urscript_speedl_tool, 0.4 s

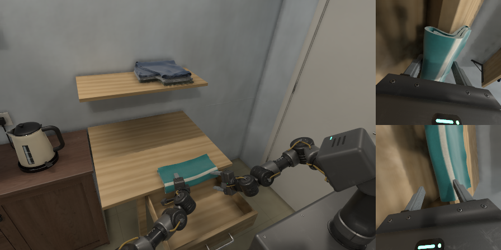R 199 813 741, -61 53 59, -25 -83 50, 70. L 4 817 719, -18 42 89, -19 -90 39, 70. Base. Camera 1623, 4 54 84, 100 -7 0

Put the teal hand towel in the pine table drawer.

speedl(in_tool([-0.014, 0.019, 0.044, -0.07, -0.04, -0.04]), a=5) # right
rq_move(84) # right
speedl(in_tool([0.003, 0.002, -0.001, -0.02, -0.01, -0.02]), a=5) # left
rq_move(93) # left
set_base([0.000, 0.000, 0.000])
